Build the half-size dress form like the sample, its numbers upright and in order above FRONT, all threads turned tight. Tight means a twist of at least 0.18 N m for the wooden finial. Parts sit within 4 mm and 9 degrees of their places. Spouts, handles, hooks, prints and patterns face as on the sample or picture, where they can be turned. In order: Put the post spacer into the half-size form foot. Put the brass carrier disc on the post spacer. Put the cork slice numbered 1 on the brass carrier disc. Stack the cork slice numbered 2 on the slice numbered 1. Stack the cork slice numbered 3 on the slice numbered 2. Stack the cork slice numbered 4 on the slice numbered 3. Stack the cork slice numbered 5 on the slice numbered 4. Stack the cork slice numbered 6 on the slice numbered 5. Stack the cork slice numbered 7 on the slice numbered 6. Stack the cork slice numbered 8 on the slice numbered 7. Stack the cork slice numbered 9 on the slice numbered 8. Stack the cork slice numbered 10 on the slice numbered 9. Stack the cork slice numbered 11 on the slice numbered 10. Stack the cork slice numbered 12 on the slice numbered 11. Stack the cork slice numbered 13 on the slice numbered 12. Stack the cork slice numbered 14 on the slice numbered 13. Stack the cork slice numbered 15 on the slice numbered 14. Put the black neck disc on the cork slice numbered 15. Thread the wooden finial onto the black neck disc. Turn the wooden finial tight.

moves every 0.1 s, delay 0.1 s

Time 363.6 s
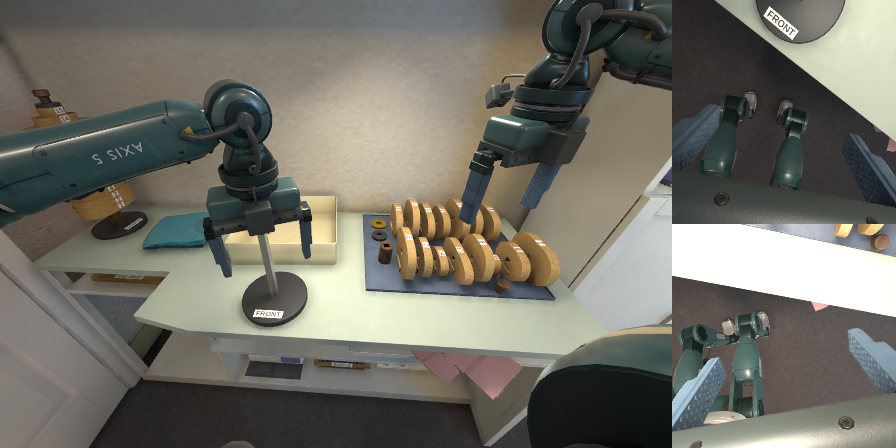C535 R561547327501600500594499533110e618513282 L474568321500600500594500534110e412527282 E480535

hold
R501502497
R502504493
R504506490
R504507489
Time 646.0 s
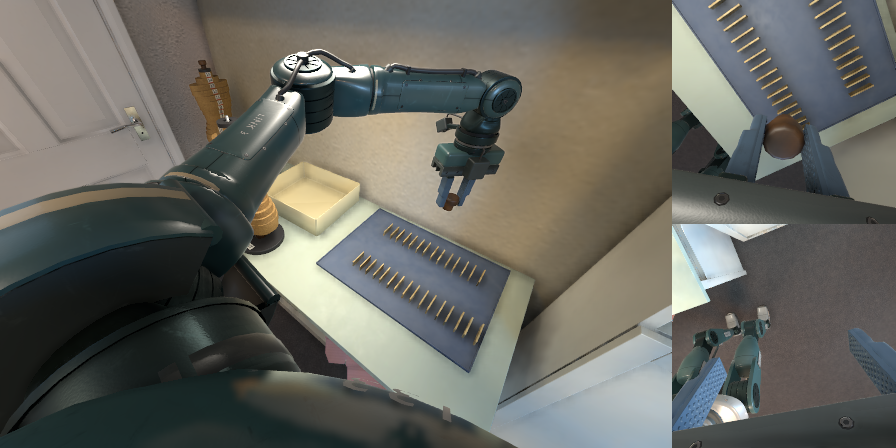C542 R612548211501600500569499428110e599516141 L564580359500600500599500513032e490525346 E546542

L502487506500495500500
L501495502
hold
hold
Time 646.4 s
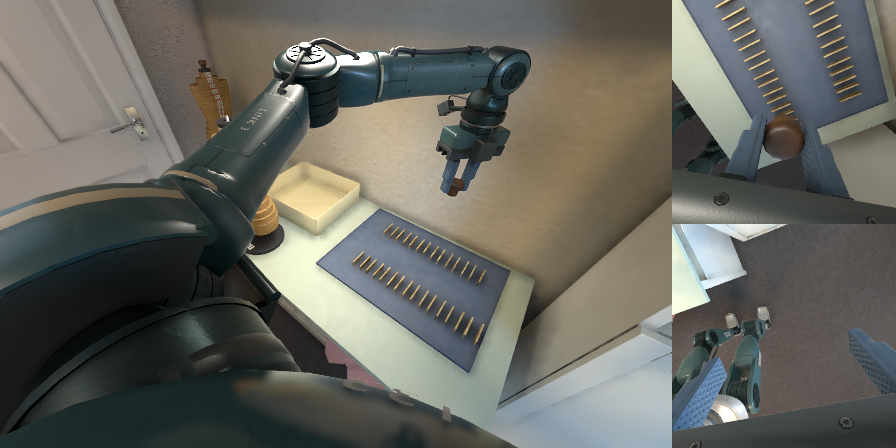C542 R612548211501600500569499428110e599516141 L564575361500600500598500520032e491522345 E546542

hold
hold
hold
L500501500
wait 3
B500501500
B500503502
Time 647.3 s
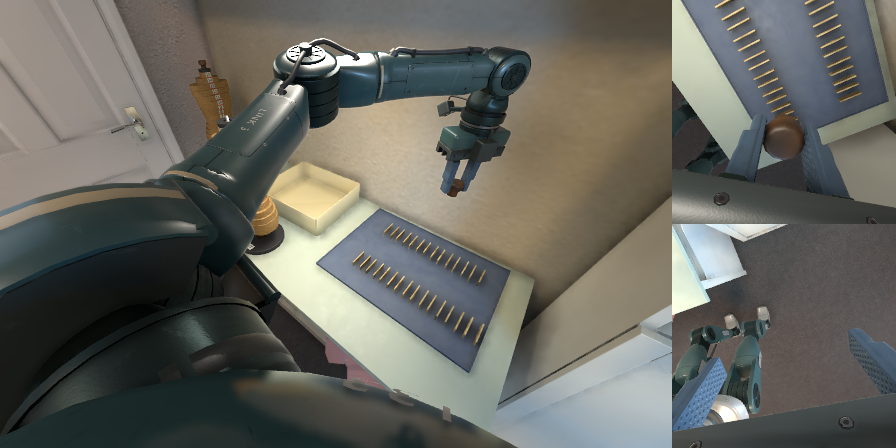C542 R612548211501600500569499428110e599516141 L564575361500600500598500520032e491522345 E546542

B501507503
B501511505
B501514507
B502517508
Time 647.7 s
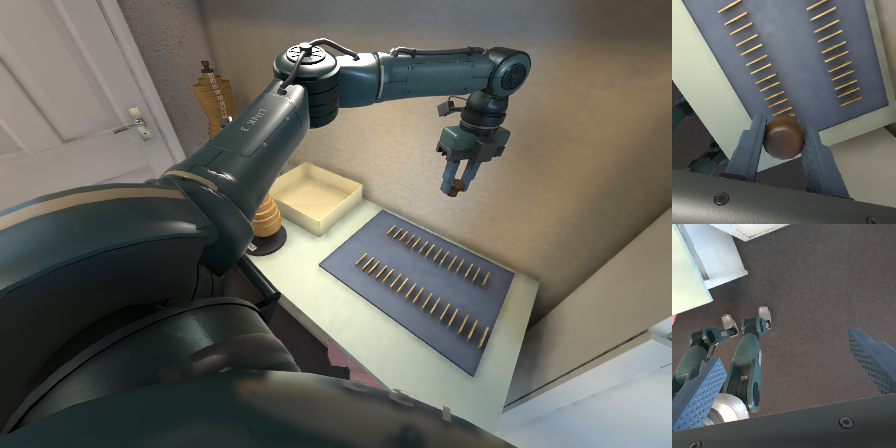C542 R612548211500600500569499428110e599516142 L564575361500600500598500520032e491522345 E546542

B502520509
B502523511
B502526513
B503529514
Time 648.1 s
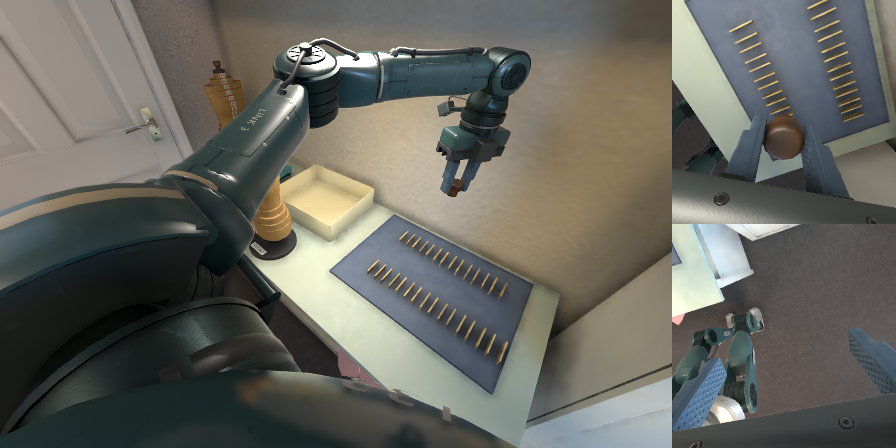C542 R612548211500600500569499428110e599516141 L564575361500600500598500520032e491522345 E546542

B503531514
B503533515
B503535516
B503536517
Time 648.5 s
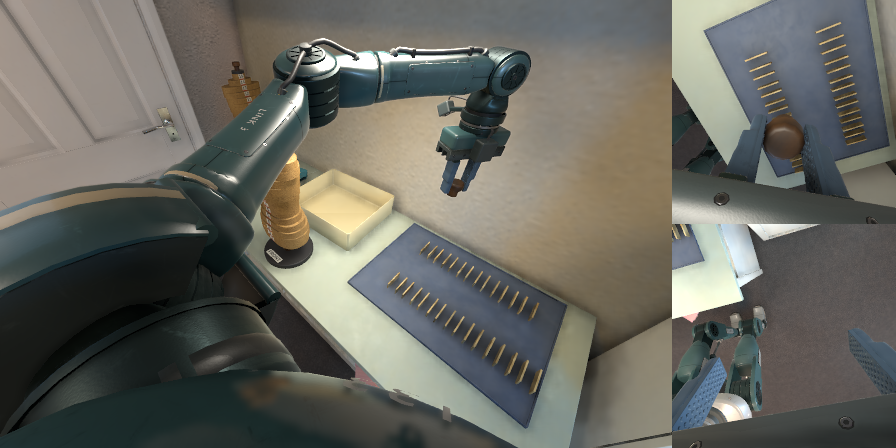C542 R612548211500600500569499428110e599516141 L564575361500600500598500520032e491522345 E546542

B503537518
B503538518
B503538518
B503538518
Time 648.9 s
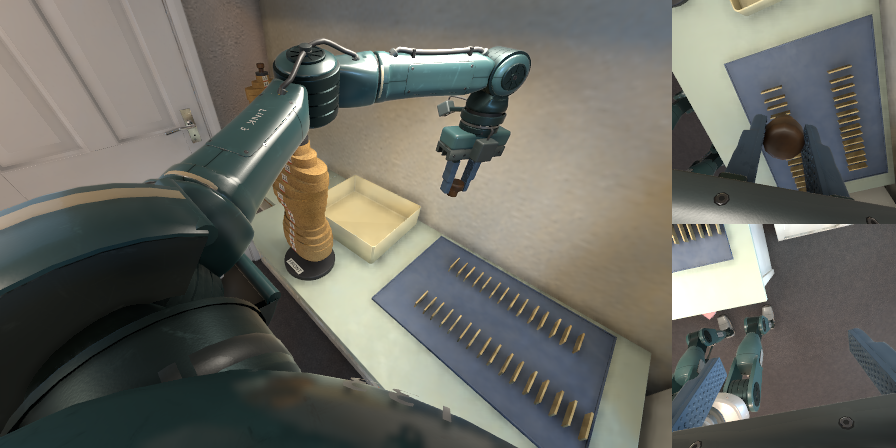C542 R612548211501600500569499428110e599516141 L564575361500600500598500520032e491522345 E546542

B503538518
B503537517
B504537517
B504536517
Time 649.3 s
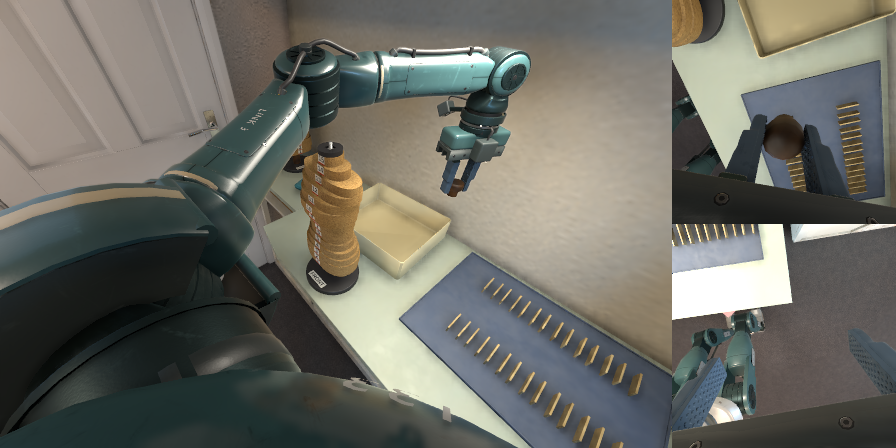C542 R612548211501600499569499428110e599516141 L564575361500600500598500520032e491522345 E546542

B503534516
B502532515
B502530514
B502527513
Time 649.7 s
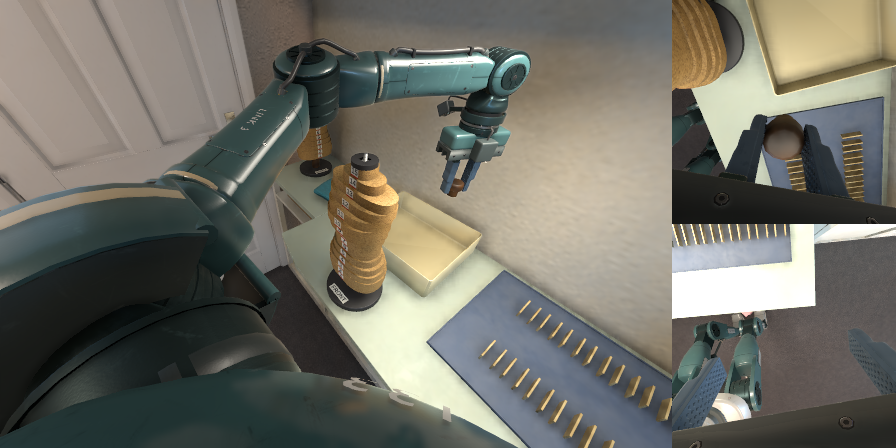C542 R612548211501600499569499428110e599516141 L564575361500600500598500520032e491522345 E546542

B503525512
B502522510
B502519509
B502516508
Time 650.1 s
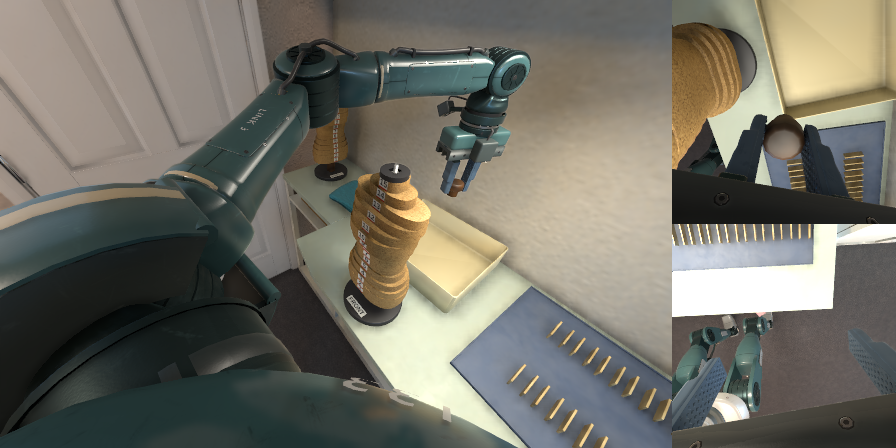C542 R612548211501600499569499428110e599516141 L564575361500600500598500520032e491522345 E546542

B501513506
B501509504
B500505503
hold
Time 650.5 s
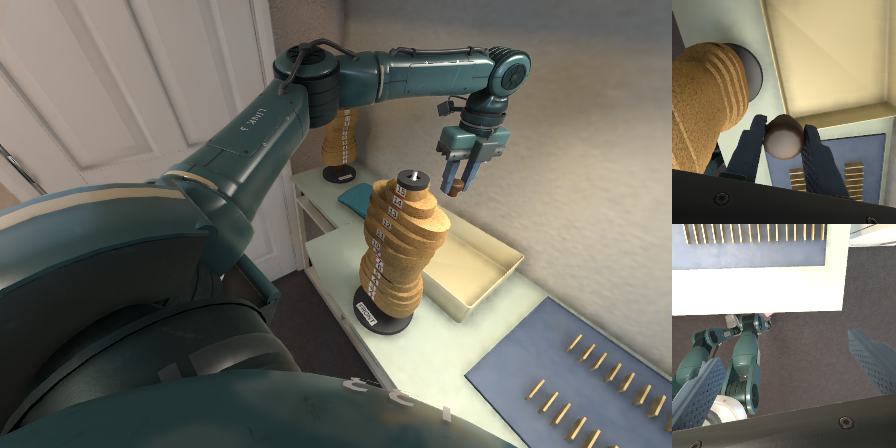C542 R612548211501600499569499428110e599516141 L564575361500600500598500520032e491522345 E546542

hold
hold
hold
hold
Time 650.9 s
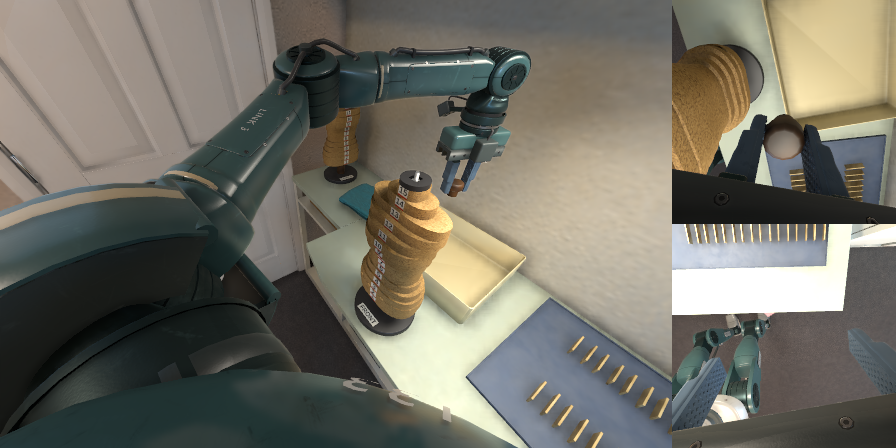C542 R612548211501600500569499428110e599516141 L564575361500600500598500520032e491522345 E546542

E492501
E468504
E435509
E404513
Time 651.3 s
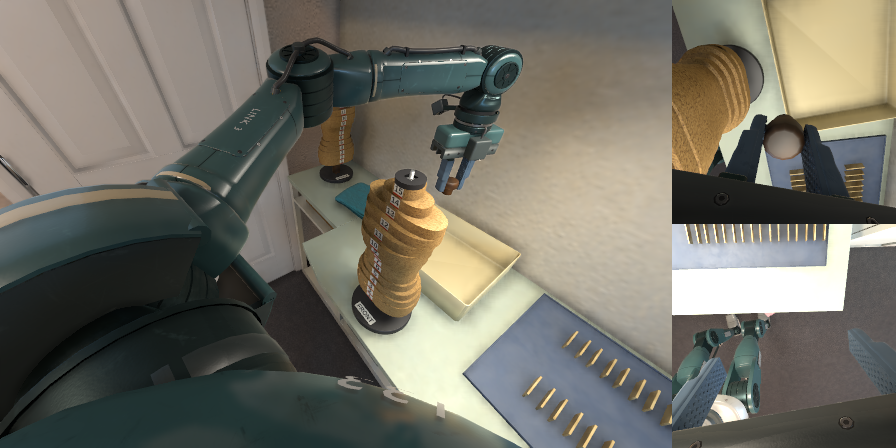C542 R613548219501600500574499433110e605516149 L555575365500600500596500527032e483522344 E542543

E383516
E379517
E392515
E422511
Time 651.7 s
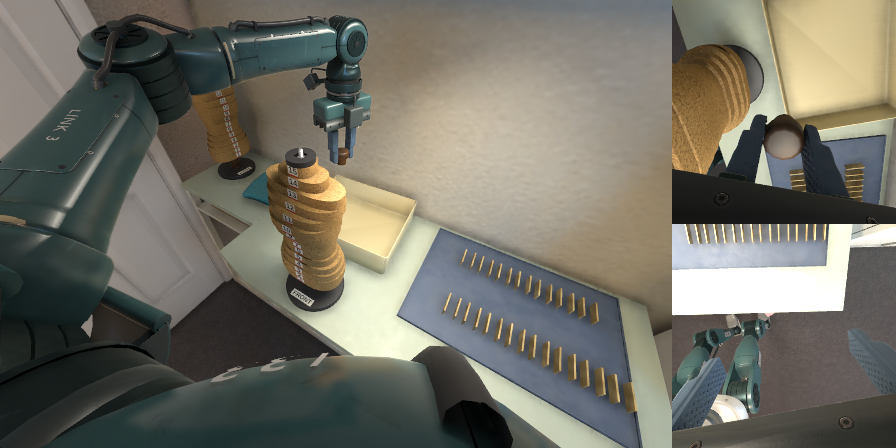C546 R605546274501600500597499475110e630515207 L485574376500600500573500569032e432521323 E514546

hold
hold
hold
hold
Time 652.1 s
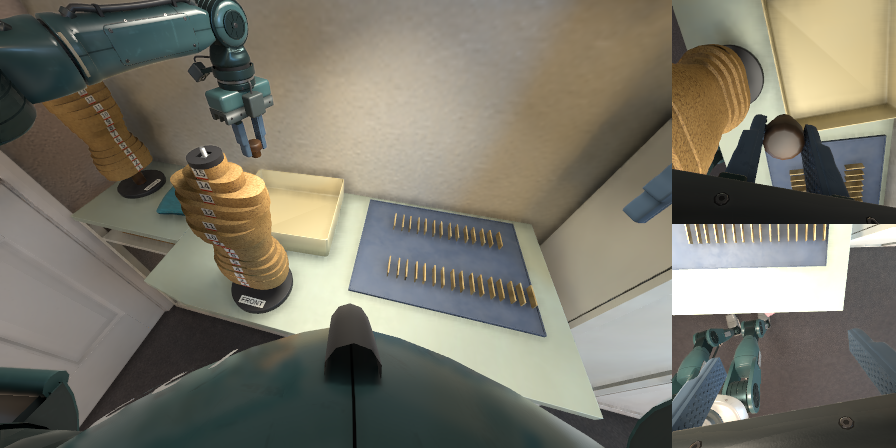C548 R594546294501600500600499495110e632514234 L456573370500600500557500582032e414520308 E502548

hold
hold
hold
L498498498501498500500
L495494496501495499500
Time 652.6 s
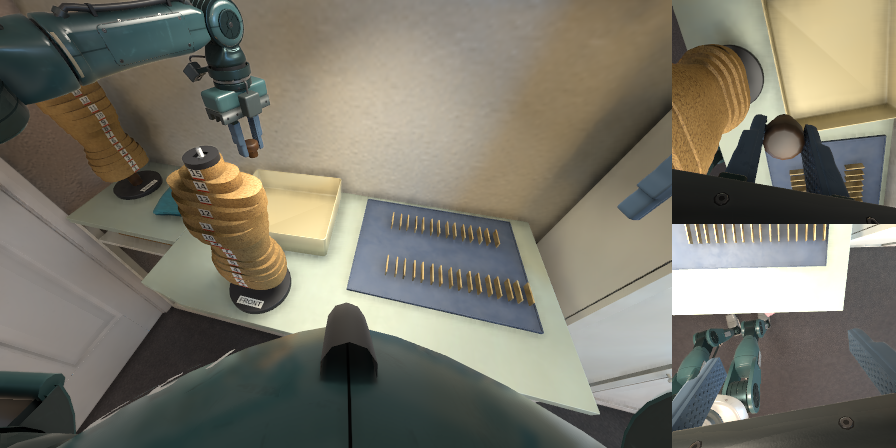C548 R593546295501600500600499496110e632514235 L455573369500600500557500582032e414520307 E502548

L486486489501490499500
L476479481501486499500
L469475476501483499500
L466474474500482499500
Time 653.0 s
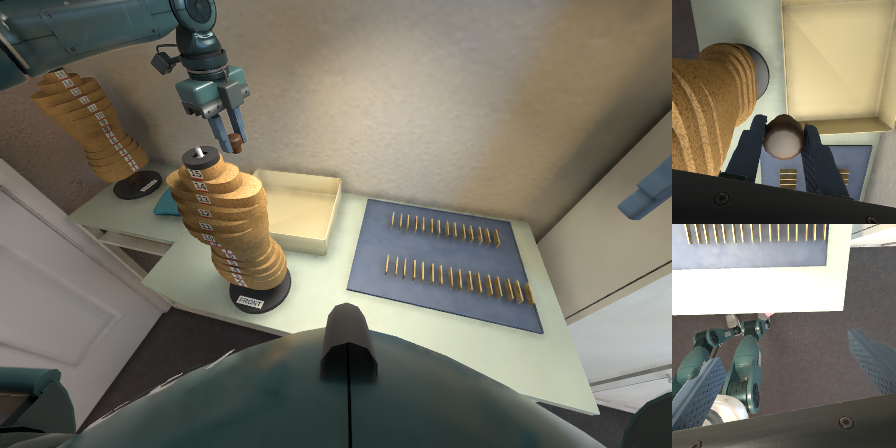C548 R593546295501600500600499496110e632514235 L446565362501600503539497592032e402516299 E502548

L467475472500482499500
L470476470499482500500e473491472
L477476467499482500500
L485477464498482500500
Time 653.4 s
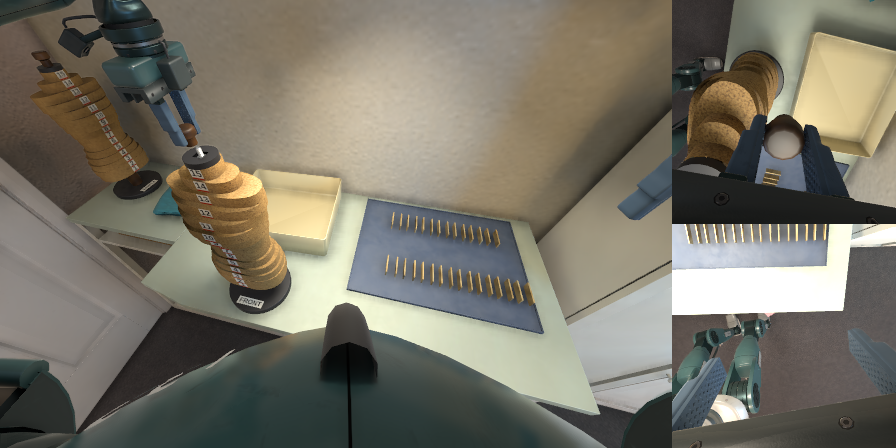C548 R593546295501600500600499496110e632514235 L433554349502600503512497599032e389513287 E502548

L496478463498483501500
L507479463498482501500
L520483470498483501500
L529488479498485501500
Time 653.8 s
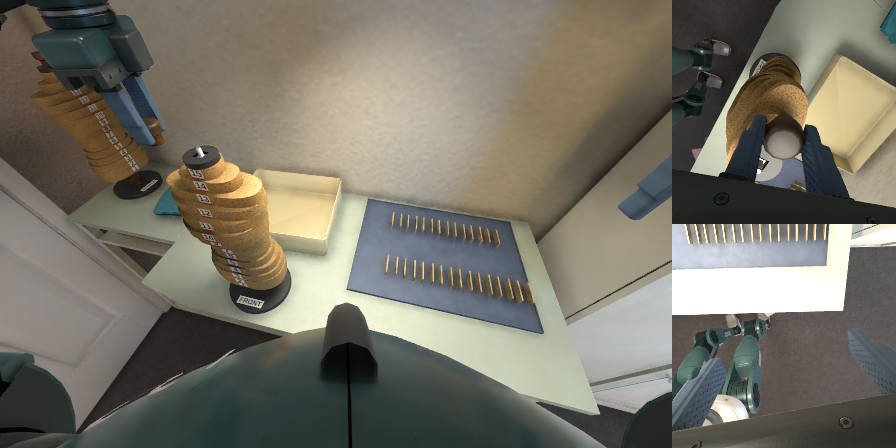C548 R593546295501600500600499496110e632514235 L434546335501600502488498599032e385511281 E502548

L528495490499489501500e511487506
L520500499499493500500
L510501501
L503501501500499500500
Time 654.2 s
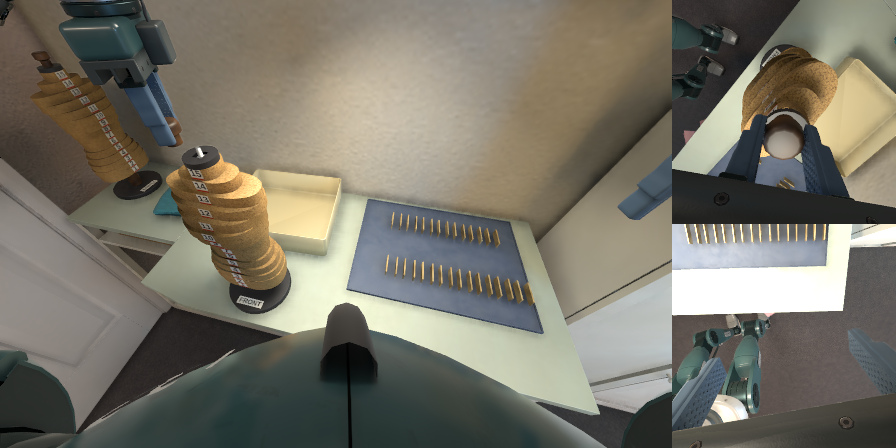C548 R593546295501600500600499496110e632514235 L444544331500600500474500596032e389507283 E502548

hold
hold
L504501503
L508503507
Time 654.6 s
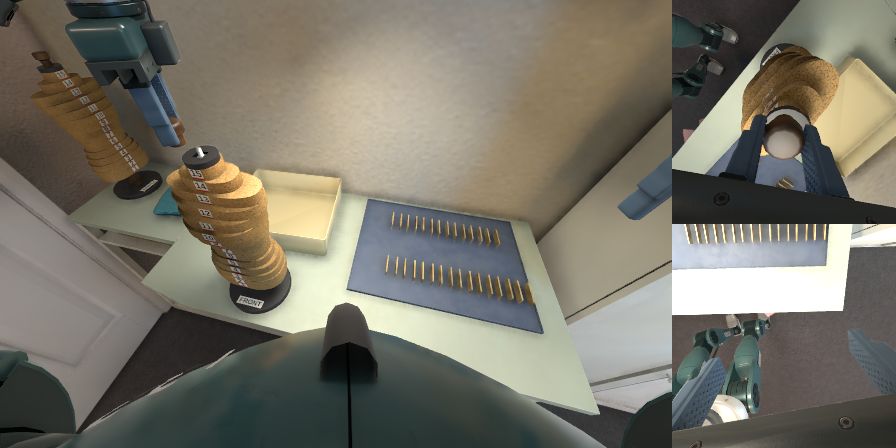C548 R593546295501600500600499496110e632514235 L445544332500600500473500596032e390506284 E502548

L510506508
L509508507
L505507504500504500500
L502505501500508499500
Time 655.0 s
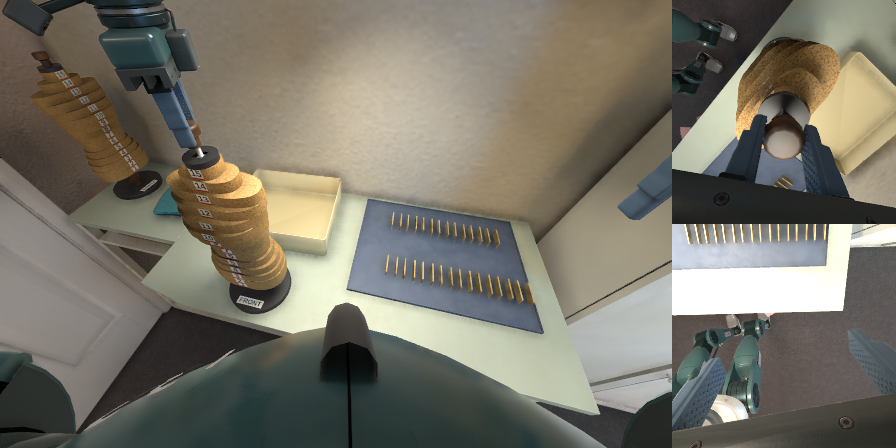C548 R593546295501600500600499496110e632514235 L448546334499600500474500597032e392506286 E502548

L501504500500511499500
L500503500500512500500
L500502500500510500500
L500502500500506500500
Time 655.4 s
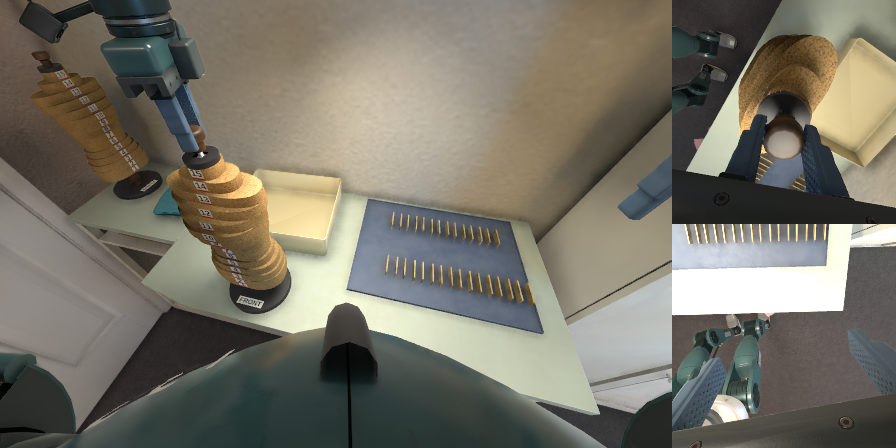C548 R593546295501600500600499496110e632514235 L448548334500600500492500600032e392508287 E502548

hold
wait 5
L500499499
hold
L500500500
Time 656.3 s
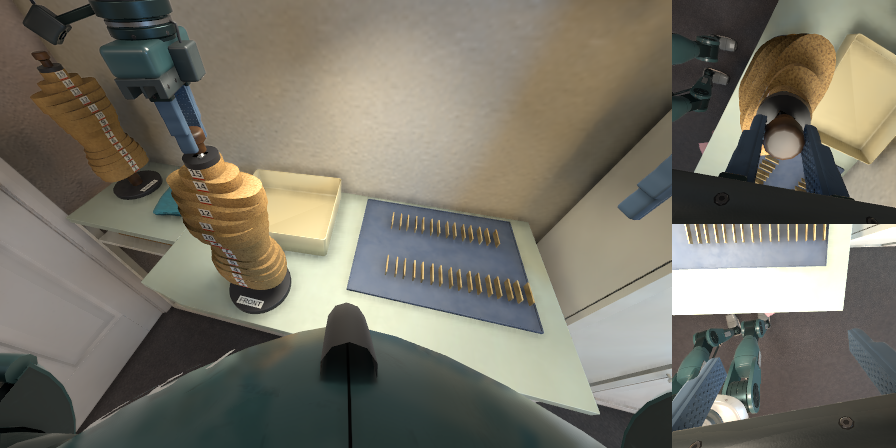C548 R593546295501600500600499496110e632514235 L448548334500600500494500600032e392508287 E502548

hold
L500501500500502500504
L500502500500508500500
L500503500500517500500
L500502500500532500500e499503501
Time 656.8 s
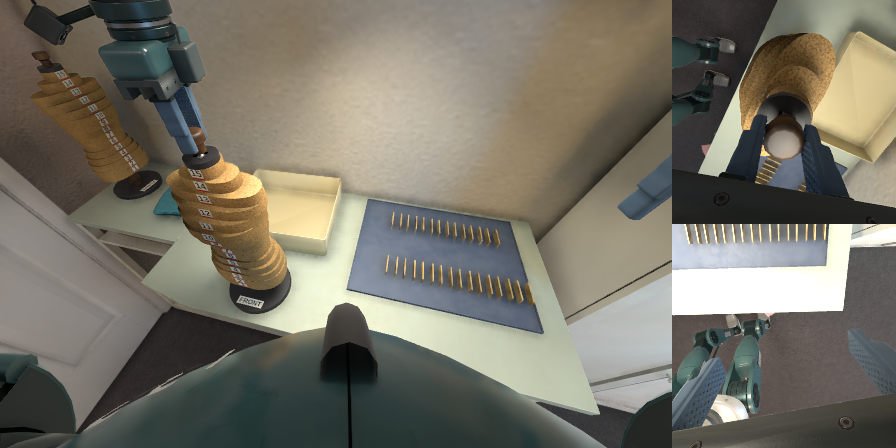C548 R593546295501600500600499496110e632514235 L448549334500600500499500600031e392509288 E502548

L500502500500546499500
L500502500500552499500
L500502499499554499500e499506502
L500502499499554499500
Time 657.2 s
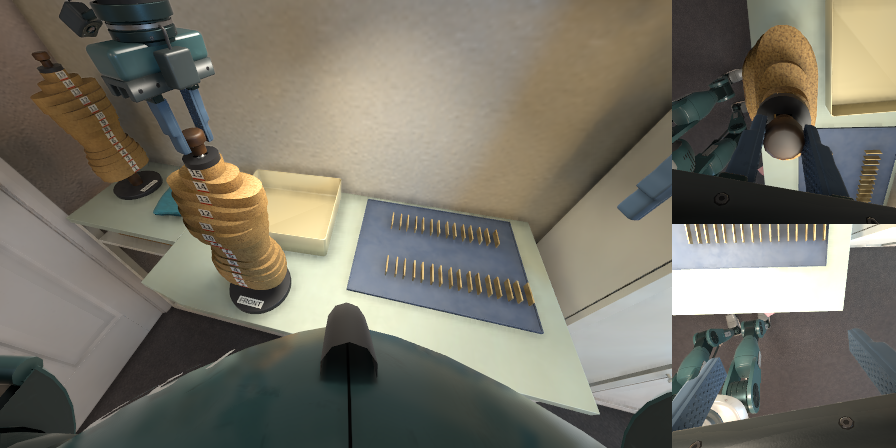C548 R593546295501600500600499496110e632514235 L448549334500600500564500576031e392511289 E502548

L500502499499554499500
L500502499499554499500e500505502
L500501499499554499500
L500501499499554499500
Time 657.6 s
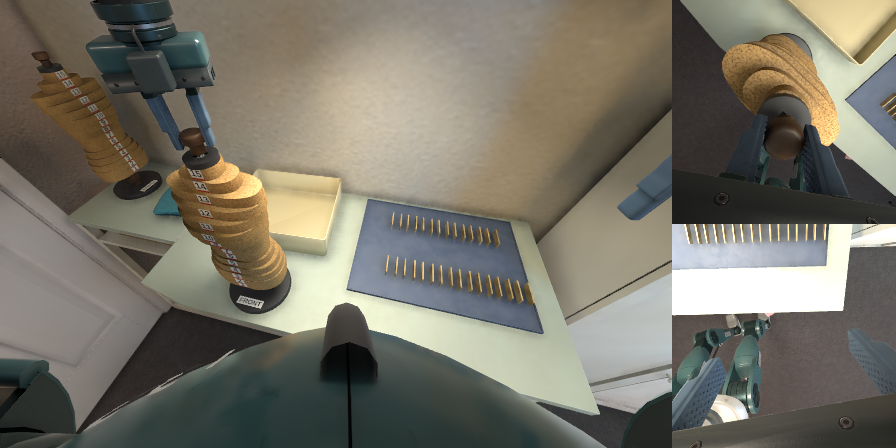C548 R593546295501600500600499496110e632514235 L448549334500600500600500506031e392513290 E502548

L500501499499554499500
L500501499499553499500e499506502
L500501499499553499500
L500501499499553499500e499502500
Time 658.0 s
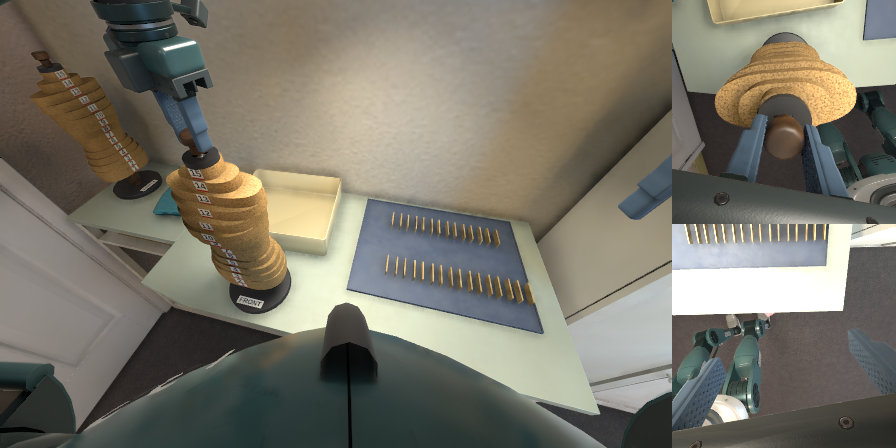C548 R593546295501600500600499496110e632514235 L449549334499600501573501432031e392516291 E502548

L499501499498554499500e500496498
L499501499498553499500
L499501499498553499500e501503502
L499501499498553500500e501502502
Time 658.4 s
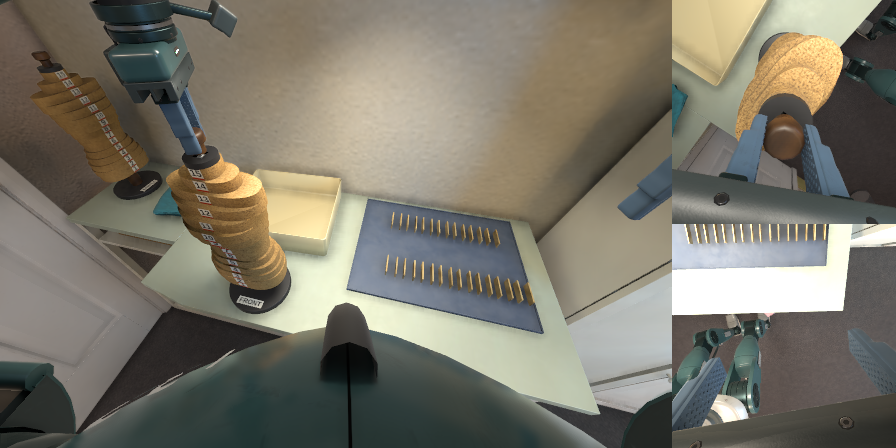C548 R593546295501600500600499496110e632514235 L448549334500600502502502400031e391516291 E502548

L499501499498553500500e501497500
L499501500497554500500
L499501500498553501500e502500502
L499501500498553501500
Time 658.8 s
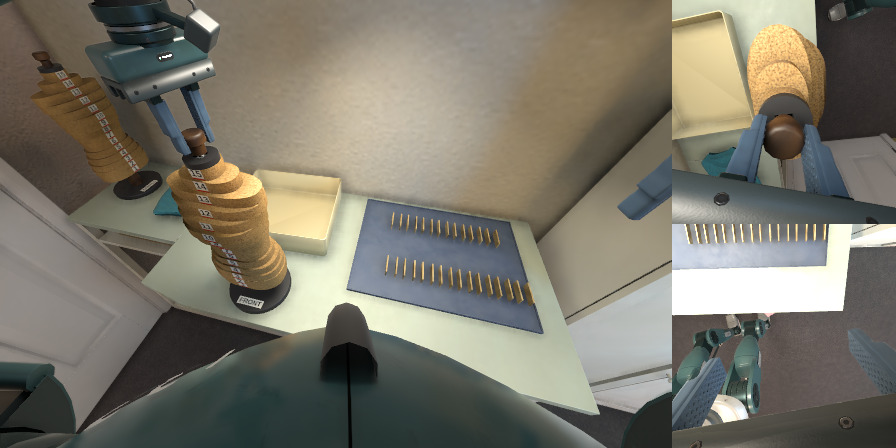C548 R593546295501600500600499496110e632514235 L449549334501600501429502430031e391516291 E502548

L499501500499553501500e502496500
L499501500499554501500
L500501500500552501500e502500502
L500501500500543501500
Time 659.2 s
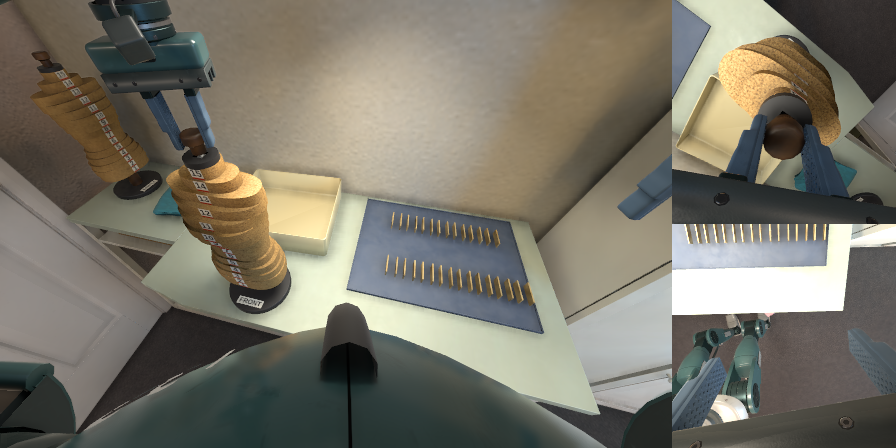C548 R593546295501600500600499496110e632514235 L448549334501600500400501502031e391516291 E502548

L500501500500533501500
L500501500500518501500
hold
hold
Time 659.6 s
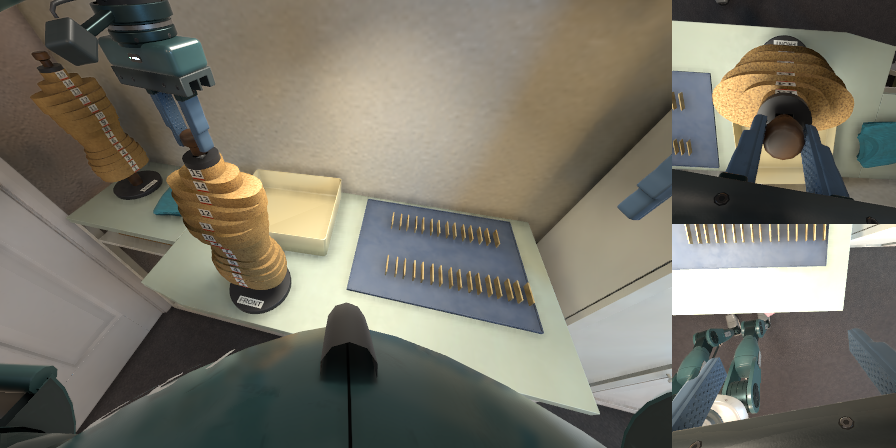C548 R593546295501600500600499496110e632514235 L448549334501600500409501541031e392517291 E502548

L500501500500493501510
L500501500500483501500
L500500500501468501500
L500499500501455501500e500493497
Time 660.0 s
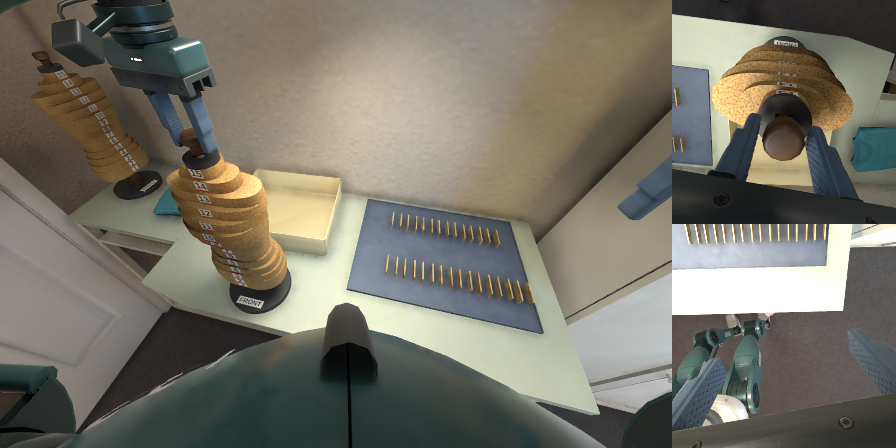C548 R593546295501600500600499496110e632514235 L448550334500600499403500524041e392517291 E502548

L500499500501449501500
L500500501501448500500
L500500500500449500500e500493497
L500500500500448500500
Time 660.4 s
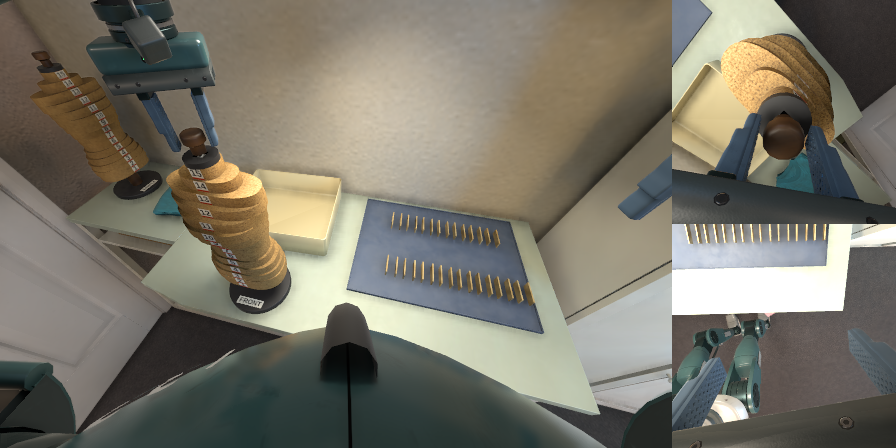C548 R593546295501600500600499496110e632514235 L448549334500600500413500450041e391514290 E502548

L501500500500449501500
L500500500500448501500e501494498
L500500500501448501500
L500500500501449500500
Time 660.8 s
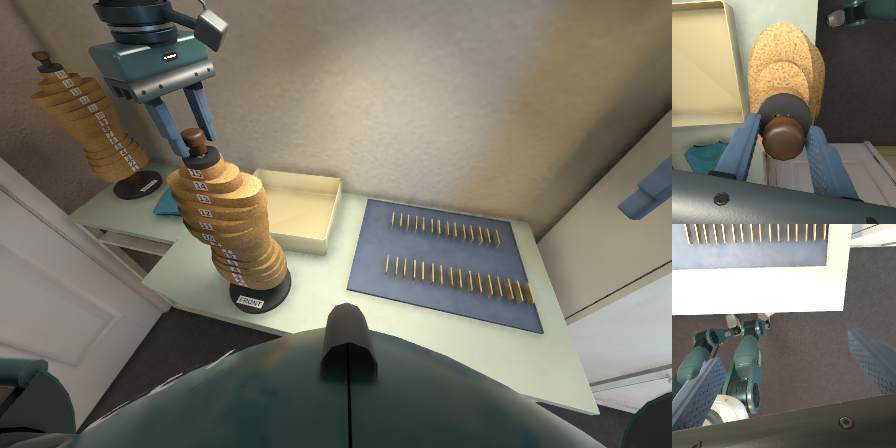C548 R593546295501600500600499496110e632514235 L449549334500600500464500407041e392512289 E502548

L500500500500449500500e500493496
L499500500500448500500
L500500500500448501500
L500500500500448501500e501493497
